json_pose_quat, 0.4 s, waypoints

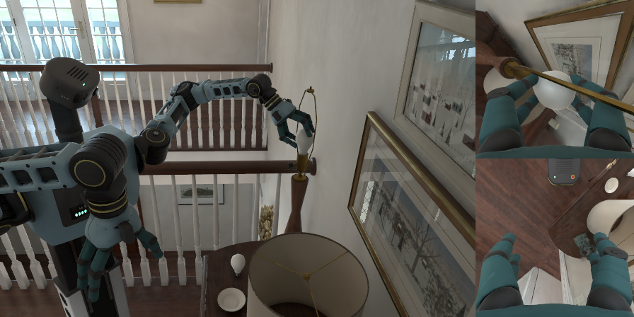R 493 -126 1475, 0 0 -100, 0 100 0, 112, tips 19 -66 131, 19 66 131, -19 66 131, -19 -66 131. L 396 602 1434, 73 20 -65, 63 17 76, 45, tips 18 30 131, 19 -31 131, -19 -33 131, -19 31 131. Camera 951 -326 1973, -58 64 -51, 74 68 1
{"right": {"position": [0.493, -0.126, 1.475], "rotation": [0.001, 0.000, -1.000, 0.001], "gripper": 0.112, "thumb": [0.019, -0.066, 0.131], "index": [0.019, 0.066, 0.131], "middle": [-0.019, 0.066, 0.131], "ring": [-0.019, -0.066, 0.131]}, "left": {"position": [0.396, 0.602, 1.434], "rotation": [0.253, 0.552, 0.723, 0.330], "gripper": 0.045, "thumb": [0.018, 0.030, 0.131], "index": [0.019, -0.031, 0.131], "middle": [-0.019, -0.033, 0.131], "ring": [-0.019, 0.031, 0.131]}}

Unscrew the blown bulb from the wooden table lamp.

{"right": {"position": [0.492, -0.127, 1.475], "rotation": [0.000, -0.001, -1.000, 0.000]}, "left": {"position": [0.398, 0.598, 1.434], "rotation": [0.164, 0.359, 0.836, 0.380], "gripper": 0.028, "thumb": [0.019, 0.020, 0.128], "index": [0.019, -0.016, 0.127], "middle": [-0.019, -0.015, 0.127], "ring": [-0.019, 0.014, 0.127]}}
